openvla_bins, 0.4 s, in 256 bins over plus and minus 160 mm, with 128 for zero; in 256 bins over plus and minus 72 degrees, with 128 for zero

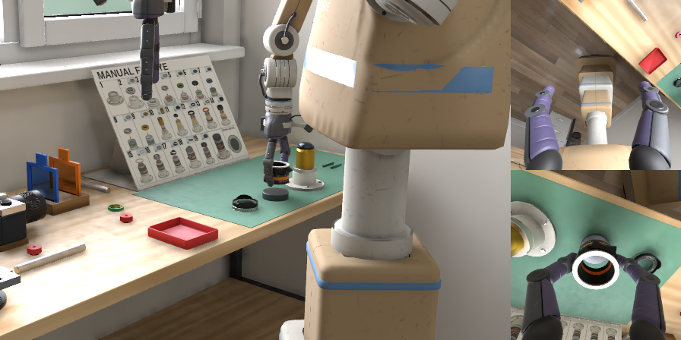R 47 14 1827, -3 97 26, -38 23 -90, 52, tips 0 -35 146, 0 34 146. L -155 -130 1194, -3 96 26, -5 -26 96, 126, tips 0 75 146, 0 -74 147. Base. Camera 546, 3 -96 -26

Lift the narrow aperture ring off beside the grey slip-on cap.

127 144 133 128 128 128 76 128 124 129 128 134 130 128 128 128 128 128 128 255 128 128 128 128 128 128 128 128 128
